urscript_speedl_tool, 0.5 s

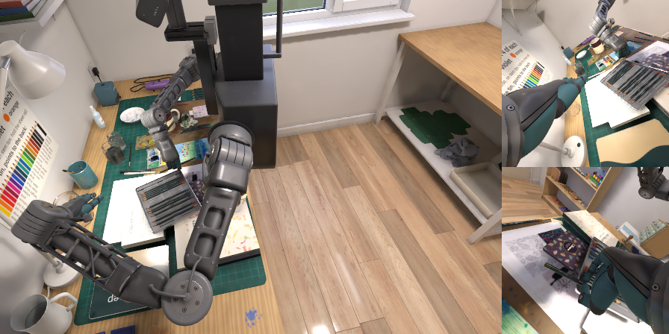R -350 852 775, -1 100 2, 46 2 -89, 0, tips 18 36 106, 19 54 108, 7 45 62, -10 43 56. L -490 687 405, 1 100 0, 34 -1 -94, 30, tips 56 -104 74, 27 -143 97, 4 -154 102, -18 -145 98. Base. Camera 1678, -3 75 67, 100 5 0

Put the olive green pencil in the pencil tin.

speedl(in_tool([-0.143, 0.149, -0.005, -0.05, 0.00, -0.11]), a=5) # right
rq_move(255) # right
set_thumb([0.000, 0.000, 0.000]) # right
set_index([0.000, 0.000, 0.000]) # right
set_middle([0.000, 0.000, 0.000]) # right
set_ring([0.000, 0.000, 0.000]) # right
speedl(in_tool([0.000, 0.000, 0.000, 0.00, 0.00, 0.00]), a=5) # left
rq_move(176) # left
set_thumb([0.000, 0.000, 0.000]) # left
set_index([0.000, 0.000, 0.000]) # left
set_middle([0.000, 0.000, 0.000]) # left
set_ring([0.000, 0.000, 0.000]) # left
set_base([0.000, 0.000, 0.000])
